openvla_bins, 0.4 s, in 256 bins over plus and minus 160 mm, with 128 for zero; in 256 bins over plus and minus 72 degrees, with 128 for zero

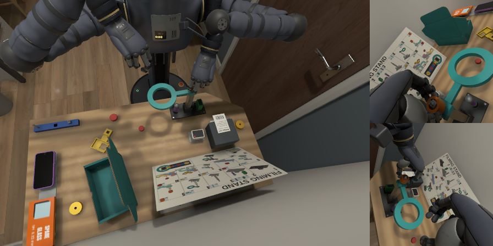R -148 -194 544, -13 36 92, 80 58 -12, 33, tips 15 23 124, 24 71 125, 7 71 126, -10 40 66, -22 39 59. L 36 -147 661, -12 38 92, 25 -88 40, 21, tips 14 -26 124, 24 -63 126, 6 -61 125, -10 -43 56, -22 -42 51. Base. Camera 784, 12 -36 -92

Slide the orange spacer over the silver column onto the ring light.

128 128 128 128 128 128 87 128 128 128 128 128 128 128 128 128 128 128 128 128 128 128 127 131 135 128 128 128 17 128 128 128 128 128 128 128 128 128 128 128 128 128 128 128 128 128 128
